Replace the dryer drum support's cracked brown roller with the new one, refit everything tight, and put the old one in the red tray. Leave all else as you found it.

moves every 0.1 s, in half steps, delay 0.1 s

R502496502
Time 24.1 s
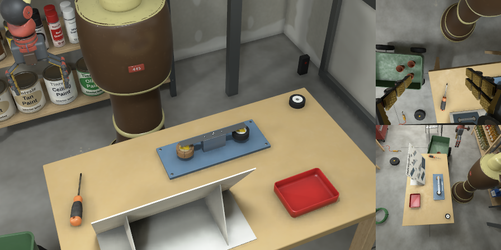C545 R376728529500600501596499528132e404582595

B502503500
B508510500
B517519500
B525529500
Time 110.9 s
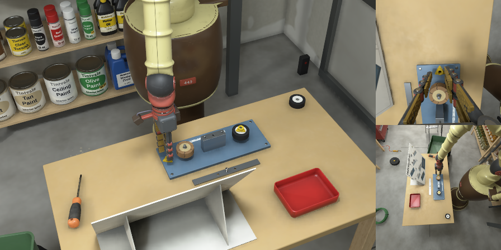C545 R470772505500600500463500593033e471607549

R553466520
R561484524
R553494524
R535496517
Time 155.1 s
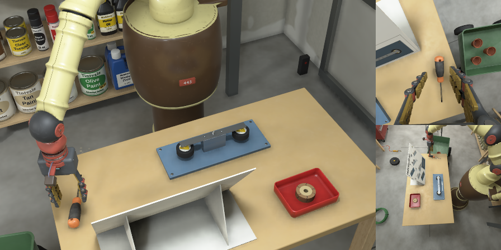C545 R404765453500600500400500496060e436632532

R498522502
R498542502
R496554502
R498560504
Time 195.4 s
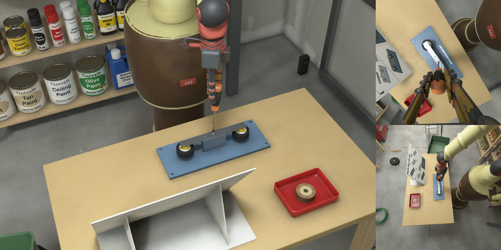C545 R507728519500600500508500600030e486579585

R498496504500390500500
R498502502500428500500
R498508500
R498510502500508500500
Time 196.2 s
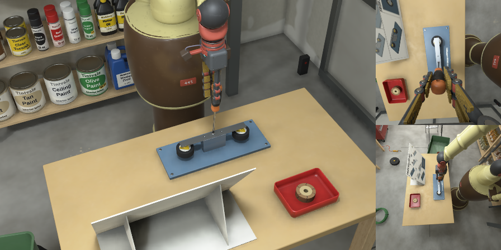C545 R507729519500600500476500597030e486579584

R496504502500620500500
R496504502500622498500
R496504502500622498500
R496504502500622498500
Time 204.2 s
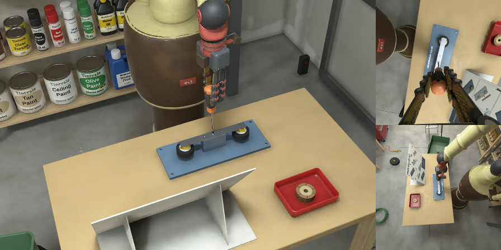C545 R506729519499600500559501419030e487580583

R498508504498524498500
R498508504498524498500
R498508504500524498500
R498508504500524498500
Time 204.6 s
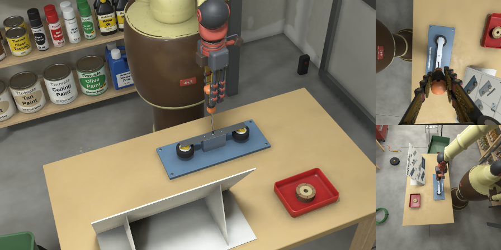C545 R506729519499600500549501413030e487580583

R498508504500524498500
R498508504498524498500
R498508504498524498500
R498508504498524498500
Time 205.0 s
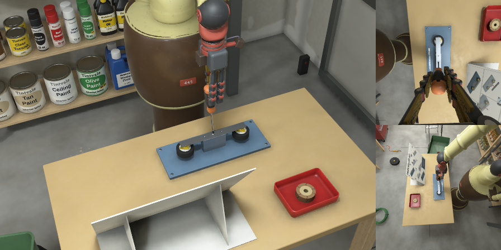C545 R506729519499600500538501408030e487580583

R496508502500526498500
R498496500500498500500
hold
hold
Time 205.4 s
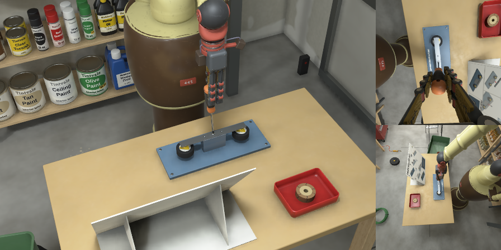C545 R507729519499600501535501406030e487580583

hold
R496496504
hold
R496498502498490498500
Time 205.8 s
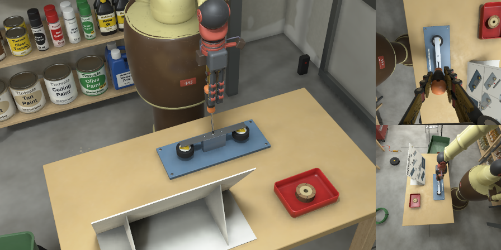C545 R506729519499600500535500406030e487579584

R496500504498480498500
R496498504498482498500
R496494502
R498490502
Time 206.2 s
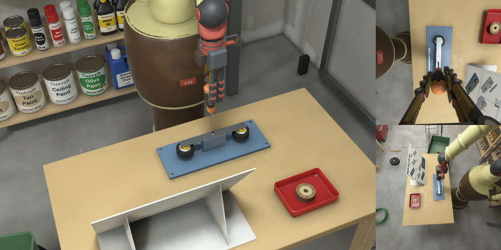C545 R506729520500600499544499410030e486579585

R498486500
R496480500500504500500
R490474498500508498500
R468470493500524498500
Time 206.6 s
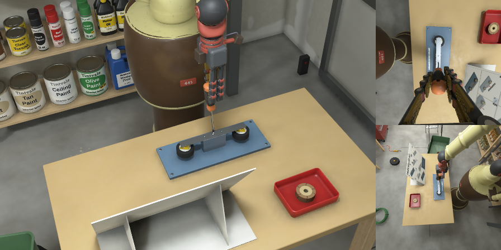C545 R506727519500600499543499410030e486578586

R444472488502542500500
R415484481502554500500
R397496473500558500500
R387502471500558500500
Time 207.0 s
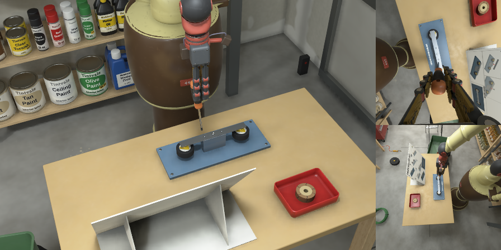C545 R494723516501600500515500401030e481577588

R385502471500558502500
R385502473500558502500
R385502473500558502500
R385502473500556502500
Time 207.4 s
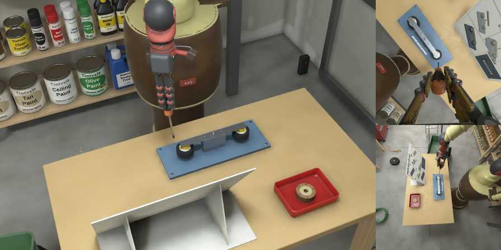C545 R471724509502600500474500403030e474578583

R385502473500556502500
R387504473500556502500
R387502471500558504500
R387504473504556504500
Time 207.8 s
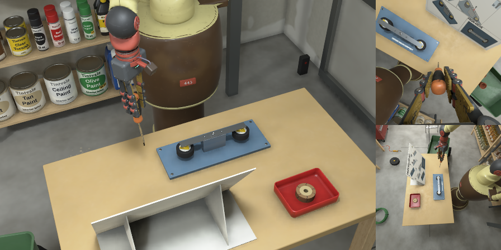C545 R449725503502600500439501421030e465581577

R387504473508556504500
R389512473512556506500
R391518473514556508500
R393524475516554508500
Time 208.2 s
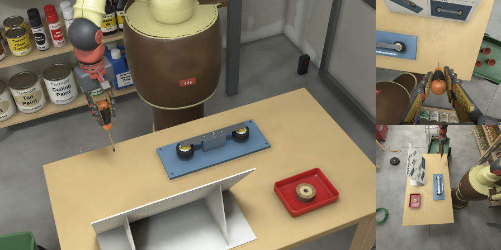C545 R426727497501600507413504451030e454587568

R395528475518554509500
R405536475518548509500
R421546474518540509500
R451560473516524510500
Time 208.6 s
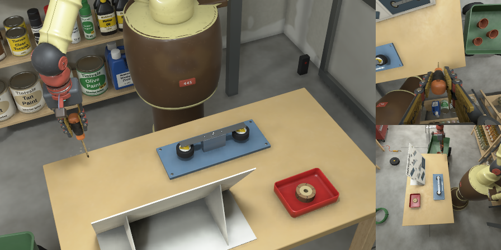C545 R405734491501598520401504485030e442599555

R479572473514512508500
R499566472512504506500
R505552472
R505538462
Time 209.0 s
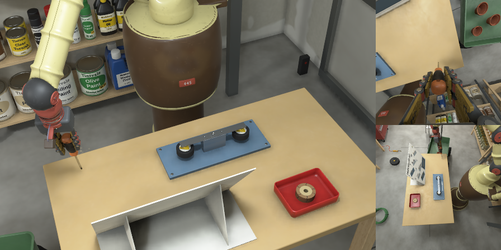C545 R401748485499595530400501494030e436615542

R505530452494498500500
R506540436488498498500
R506552424480500499500
R508566424476500499500
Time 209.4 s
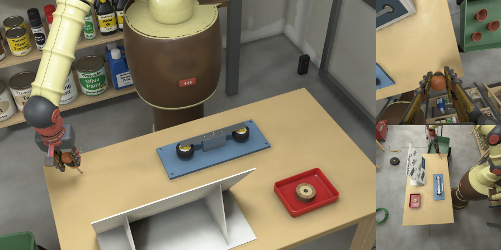C545 R401754473499596527400500493031e436624535

R508570430470500499500
R506574442468500499500
R505574452470500499500
R505572464474500499500
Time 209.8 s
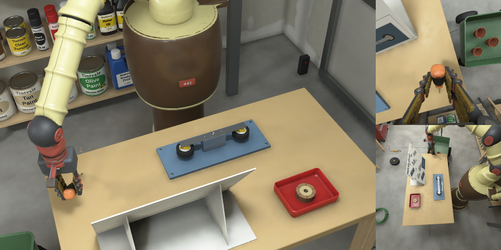C545 R402769459500599510400501494031e435634531

R505564474480500501500
R503552482
R504538490492500500500
R502526494
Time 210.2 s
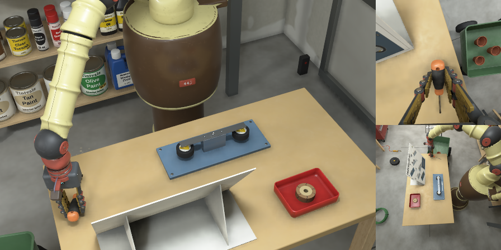C545 R403781454500600502400500494031e434643529

R502516498
R502508500
hold
hold
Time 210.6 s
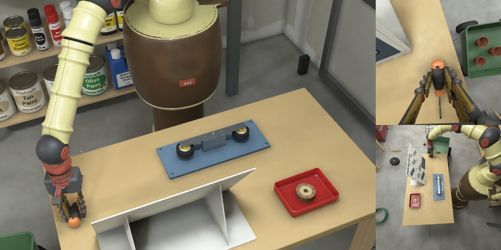C545 R403785454500600502400500494030e434647528

hold
R502496502500500500500
hold
hold
hold
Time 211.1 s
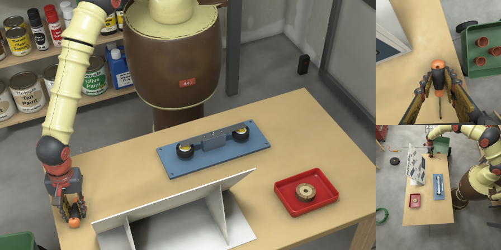C545 R403785453500600502400500494030e434647527

R502494504500500500521
R500496504500500500500
hold
hold
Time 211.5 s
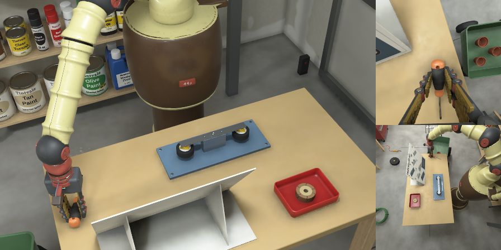C545 R403785454500600502400500494032e434647528

hold
hold
hold
hold
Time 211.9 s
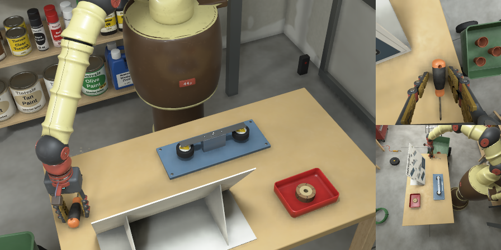C545 R403785454500600502400500494051e434647528

hold
hold
R504494504496500500500
R506494504
R504492504496500500500
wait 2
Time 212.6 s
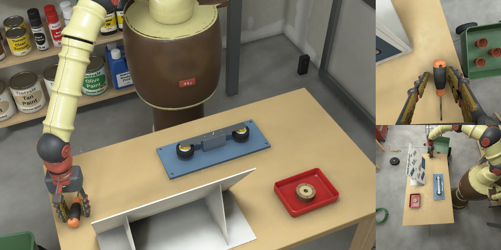C545 R403784454500600500400500494051e434645528

hold
R502486502
R502472502500498500540
R502446502500498500540
